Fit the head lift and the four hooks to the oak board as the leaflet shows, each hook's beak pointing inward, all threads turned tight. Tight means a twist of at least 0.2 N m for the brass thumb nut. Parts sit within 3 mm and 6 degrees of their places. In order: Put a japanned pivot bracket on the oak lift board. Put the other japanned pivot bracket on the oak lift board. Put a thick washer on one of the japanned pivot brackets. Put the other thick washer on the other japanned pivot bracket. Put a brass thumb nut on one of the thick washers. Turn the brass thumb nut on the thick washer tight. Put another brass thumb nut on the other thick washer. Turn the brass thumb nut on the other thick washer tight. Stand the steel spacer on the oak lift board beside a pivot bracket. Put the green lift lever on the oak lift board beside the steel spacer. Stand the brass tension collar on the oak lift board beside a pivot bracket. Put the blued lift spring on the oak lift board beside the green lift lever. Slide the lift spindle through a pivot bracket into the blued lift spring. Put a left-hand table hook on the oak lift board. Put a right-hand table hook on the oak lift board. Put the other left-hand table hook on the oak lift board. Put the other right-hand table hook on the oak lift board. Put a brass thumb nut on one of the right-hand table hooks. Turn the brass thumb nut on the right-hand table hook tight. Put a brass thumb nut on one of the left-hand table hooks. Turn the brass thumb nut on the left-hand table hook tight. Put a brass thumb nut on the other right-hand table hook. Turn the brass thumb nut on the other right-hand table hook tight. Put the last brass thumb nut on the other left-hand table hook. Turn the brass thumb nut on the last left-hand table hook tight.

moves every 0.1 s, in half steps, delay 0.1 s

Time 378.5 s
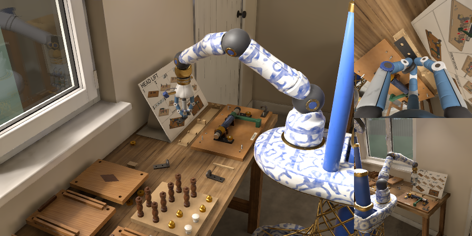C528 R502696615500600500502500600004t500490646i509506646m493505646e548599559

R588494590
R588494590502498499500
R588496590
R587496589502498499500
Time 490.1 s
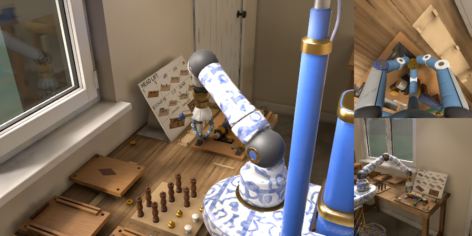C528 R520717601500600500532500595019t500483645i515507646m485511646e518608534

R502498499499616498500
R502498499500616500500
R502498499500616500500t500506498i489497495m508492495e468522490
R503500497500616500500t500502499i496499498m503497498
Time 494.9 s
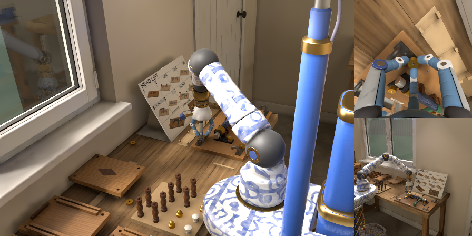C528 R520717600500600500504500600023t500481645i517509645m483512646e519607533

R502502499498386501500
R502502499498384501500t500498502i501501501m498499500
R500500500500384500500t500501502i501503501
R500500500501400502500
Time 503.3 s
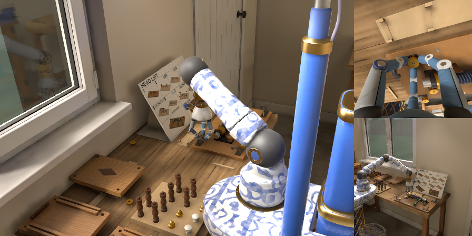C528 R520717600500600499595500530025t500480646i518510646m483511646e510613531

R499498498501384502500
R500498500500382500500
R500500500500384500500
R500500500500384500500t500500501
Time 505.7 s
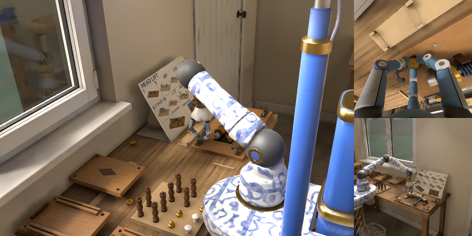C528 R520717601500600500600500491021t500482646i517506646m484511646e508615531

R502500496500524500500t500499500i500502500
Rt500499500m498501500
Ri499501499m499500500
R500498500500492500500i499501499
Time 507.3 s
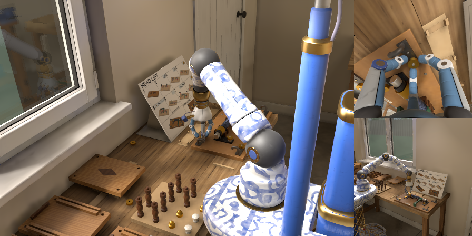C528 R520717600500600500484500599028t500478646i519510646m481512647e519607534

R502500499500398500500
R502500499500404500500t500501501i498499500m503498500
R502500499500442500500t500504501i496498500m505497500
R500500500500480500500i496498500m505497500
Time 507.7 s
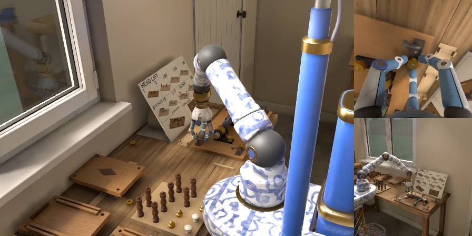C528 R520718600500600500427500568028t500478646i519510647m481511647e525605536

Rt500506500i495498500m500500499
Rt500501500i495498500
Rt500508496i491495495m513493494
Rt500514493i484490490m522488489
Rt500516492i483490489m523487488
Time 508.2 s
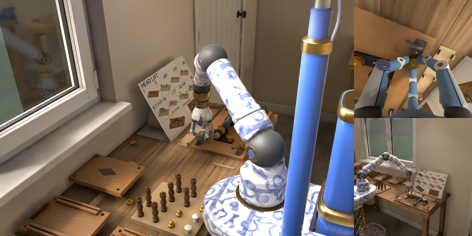C528 R520718600500600500421500561021t500482647i515508647m482510647e526605536

hold
Rm521488488
Ri482492490
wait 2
R500498500500524500500
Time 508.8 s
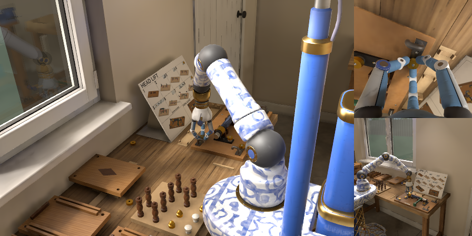C528 R520718600500600500421500561018t500483646i515507646m484510647e526605536

R500498500500566500500
R500498500498596501500
R500498500498604501500t500516491i478493487m522484486
R500498500500606500500t500518490i476491485m524482484
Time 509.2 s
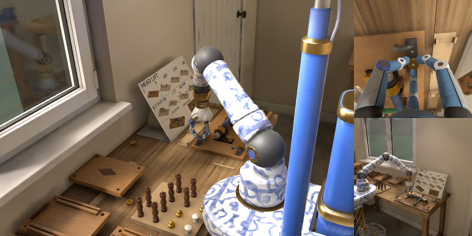C528 R520718600500600499454500589018t500484646i515506646m485511647e523606535

R500498500500606500500t500520489i473490483m526481482e464516488
R500498500500590500500
R500498500499564498500i473491483
R500498500500548500500t500517490i475493485m522482484
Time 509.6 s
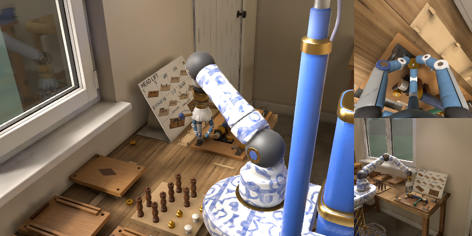C528 R520718600500600500534500594018t500484646i515506646m485511647e516609533

R502498499500540500500t500513493i479496489m518484488
R502498499500540500500
R502498499500540500500t500514493i478495488
R502498499500540500500t500517491i475493485m522483485
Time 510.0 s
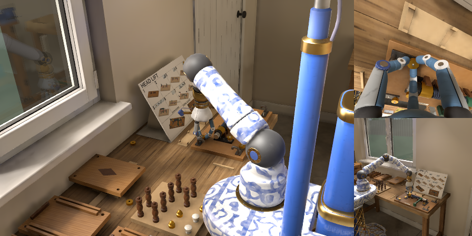C528 R520718601500600500562500579018t500484646i515507646m485510647e514611532

R502498499500540500500t500519490i473492483m524481483
R502498499500540500500t500520489i472492482m525480482
R503498497500540500500
R503498497500540500500
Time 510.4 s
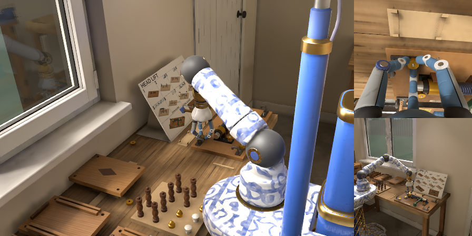C528 R520718601500600500581500559018t500484646i515507646m485510647e512612532

R503498497498540501500
R503498497497540500500
R503498497499540498500
R503498497500540500500i471494482m524480482
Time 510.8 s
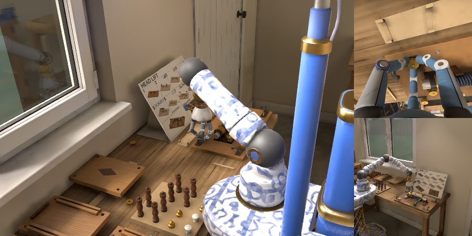C528 R520718601500600499596500528018t500484646i515506646m485510647e510614531

R503498497500540500500
R503498497500540500500
R503498497500540500500i470495482m523478482
R502498496500534500500
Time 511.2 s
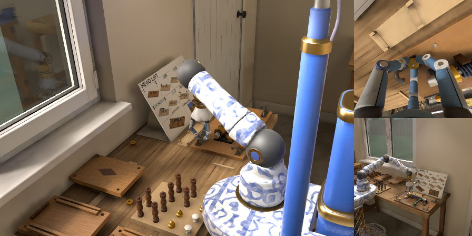C528 R520718601500600500600500498018t500484646i516505646m486511646e508615531

R502498496500524500500e489508496
R503498497499518498500i469498482m522476481
R503498497499514498500
R503498497500514500500i469499482m520475482
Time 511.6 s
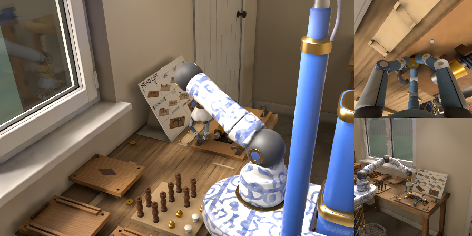C528 R520718601500600500598500481018t500484646i516504646m487511646e506617530

R502498496500514500500
R502498496500512500500i468500483
hold
R502498499500498500500t501519489i468501482m520474482
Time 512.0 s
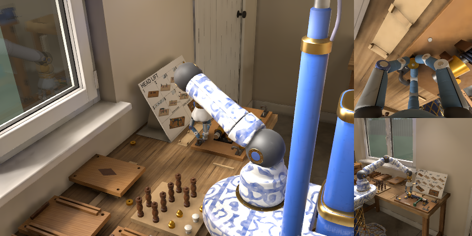C528 R520718601500600500596500472018t500484646i516504646m487511646e506617530

hold
Rt501519489i468502482m519473481
hold
hold
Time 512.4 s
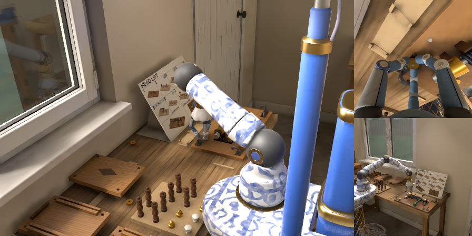C528 R520718601500600500597500474018t500484646i516505645m486511647e506617530

R500498497t501516492i473500486m518478485
Rt500506497i491498496m507492496
Rt500499500i501500500m500500501
Rt500499500i501501500m499500500
Rt500499500i500502500m498500500
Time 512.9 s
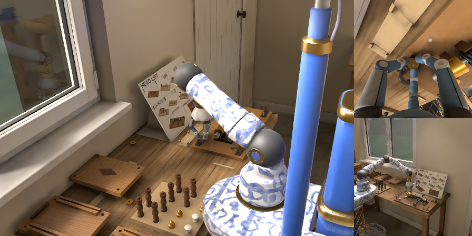C528 R520718601500600500597500474019t500483646i517504646m486512647e506617530

Rt500498499i500502499m497500499
Rt500497499i502503499m496501499
Ri502503500
R500500500m498501500
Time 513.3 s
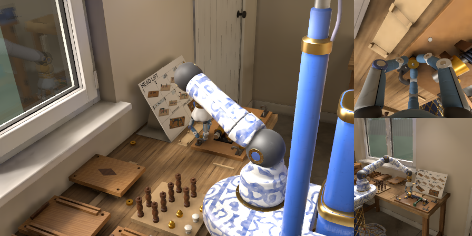C528 R520717601500600500596500474026t500479646i520507645m482513646e506617530

Rt500499501i500502501
Rt500499501i500502501m499499501
Rt500499501i500503501
Rt500499500i500502500m499499500
Rt500499500
Ri500501500
hold
R500492500
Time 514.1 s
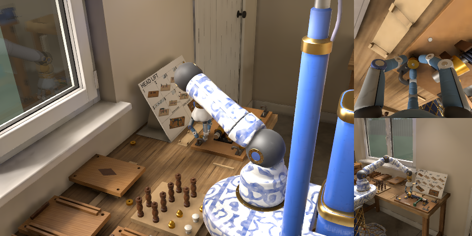C528 R520718601500600500596500474031t500477646i520511646m480512647e506617530

R500482500
R498462494
R491442486500498500500t500499500i501501500m499500500
R484426474500496500500
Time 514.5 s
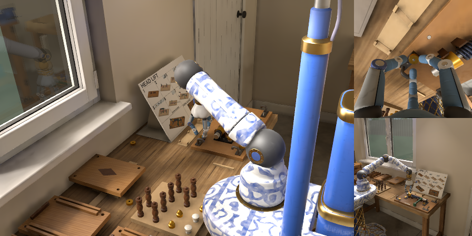C528 R520713600500600500596500474031t500477646i520512647m480512647e506615528

R474418462500494500500
R461426447503492500500
R450442430503488500500
R440466415502486499500e481458414
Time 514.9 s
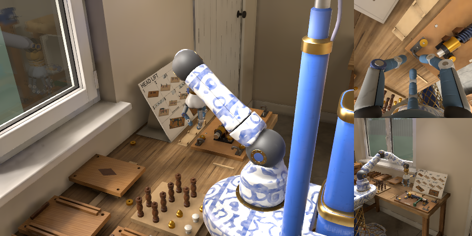C528 R512695590499600502598501479033t500476647i521512647m479512647e505603517

R433488407500484500500e481466412
R428498401500484500500e488468411
R427498400503484500500e494472411
R427500400503484500500
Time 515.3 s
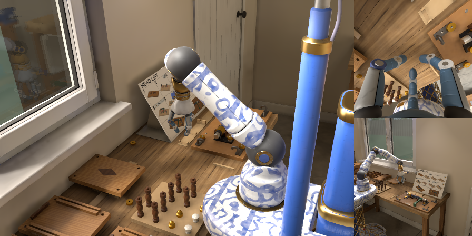C528 R497692570499600504600502491033t500476647i521512647m479512647e502594497

R430500400503484500500
R430500400502484499500
R427500400502484499500
R427500400503482500500
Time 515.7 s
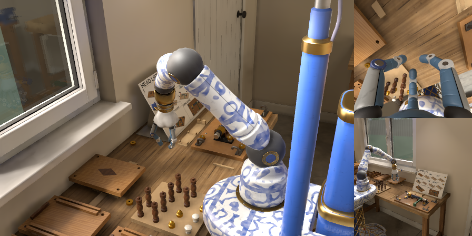C528 R481692547499600507600501504033t500476647i521512647m479512647e503589478

R430500400501482502500
R430500400501484502500e505504431
R428502401503484500500e501512432
R431510404503484500500
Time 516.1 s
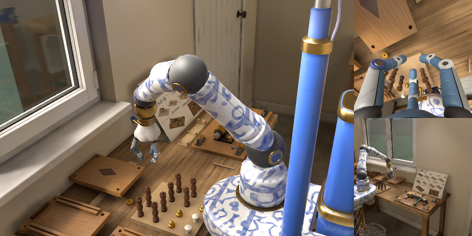C528 R466692525497600509599501517033t500476647i521512647m479512647e505588462

R438524413502486499500
R448548429502488499500
R457568442501490502500
R470574460501494502500
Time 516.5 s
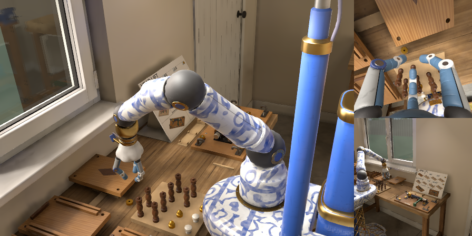C528 R453700507497599511596500527033t500476647i521512647m479512647e502593451

R481568477500496500500
R490550491
R496528498
R500512500
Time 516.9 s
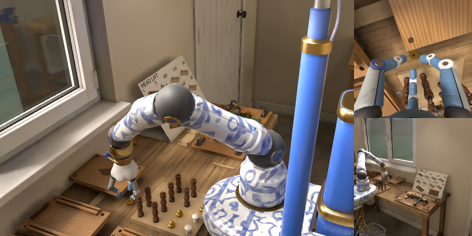C528 R449713503497599512596499529033t500476647i521512647m479512647e496601449

hold
hold
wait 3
R500500503
hold
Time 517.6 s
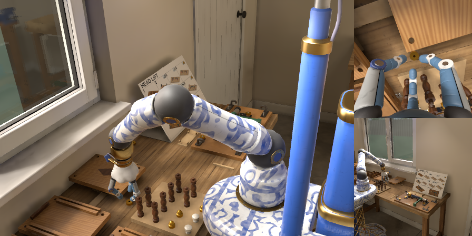C528 R449714503497599511596500529033t500476647i521512647m479512647e495602449

hold
R500498500
hold
R500500500
R501506502500500497500
R500514503501500494500
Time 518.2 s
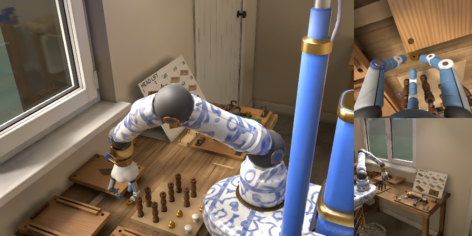C528 R449714503497599511596500529033t500476647i521512647m479512647e495602449

R500526503501500492500
R501534504501500492500
R501530504
R501522504
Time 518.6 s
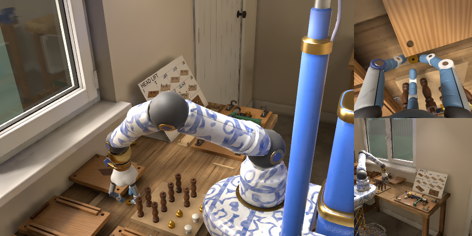C528 R449719504502599512595494529033t500476647i521512647m479512647e491607449

R501512502
hold
hold
R500498500t500502500i498499500m502499500
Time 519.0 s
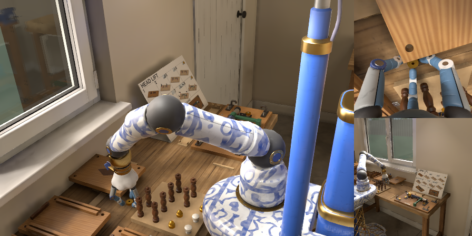C528 R449723504503599512595494529033t500476647i521512647m479512647e490609450

Rt500508500i493496500m507496500
Rt500502499i498499499m502499499
Rt500505498i493496497m508496497
Rt500510496i487492494m513492494
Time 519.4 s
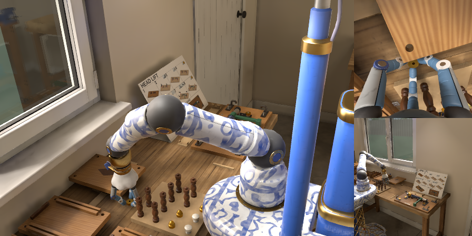C528 R449722504503599512595494529024t500481646i517510647m483510647e490609450

Rt500513495i484490492m517490492
Ri486492493m515491492
Rm513492493
hold
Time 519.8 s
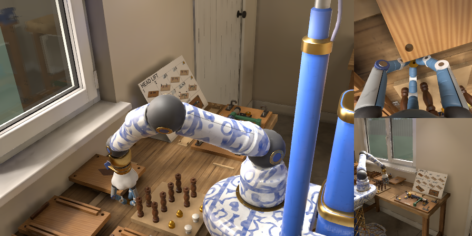C528 R449722504503599512595494529015t500484645i514508645m487508645e490608450

hold
R500494500i487493493
R500484497
R500464497
R499446496
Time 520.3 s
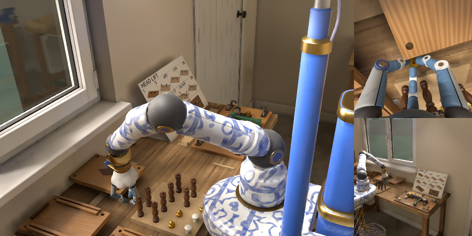C528 R449721504503599512595494529015t500484645i514507645m487508645e491608450

R500434497
R500430497
R500444500
R500462500
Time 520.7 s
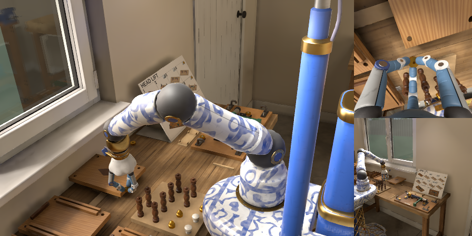C528 R449705503502599512595494529015t500484645i514507645m487508645e497600448

R500482500
hold
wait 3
B500499500
B500496500
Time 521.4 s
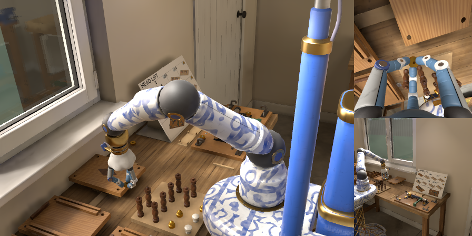C528 R449702503503599512595494529015t500484645i514507645m487508645e499598448

B499492500
B498487500
R501498502 B498483500
Ri486494492m512492493 B498479500
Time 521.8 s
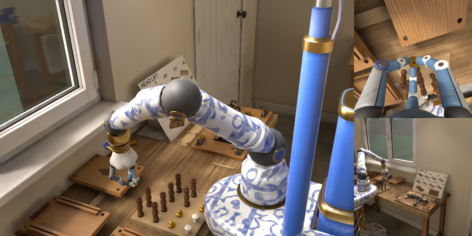C528 R451702506503599512595494529015t500484645i514507645m487508645e500598451

B498475500
B497471500
B497467500
B496464499
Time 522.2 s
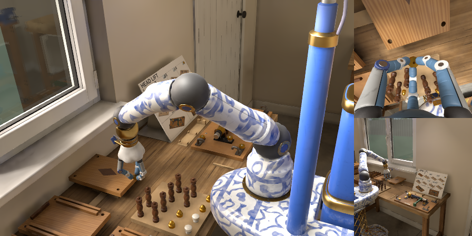C528 R457702515503599512595494529015t500484645i513508645m487508645e506598460

B496460499
B495457500
B495454500
B495451500
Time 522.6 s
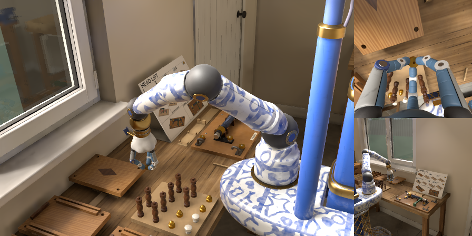C528 R466702530503599512596494529015t500484645i513508645m487508645e516598475

B495448500
B495446500
B494444499
B494442499
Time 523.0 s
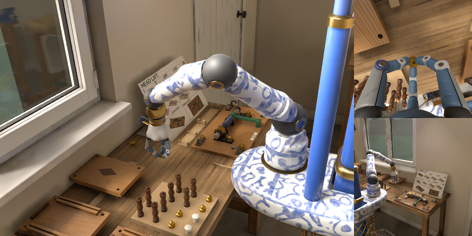C528 R479702549503599512596494529015t500484645i513508645m487508645e529598494

B494440500
B494439500
B493438500
B493438500
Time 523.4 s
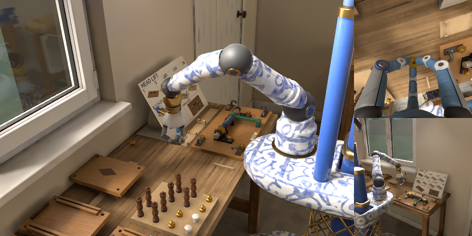C528 R492702569503599512596494529015t500484645i513508645m487508645e543598516

B494437500
B494437499
B493437499
B493438500
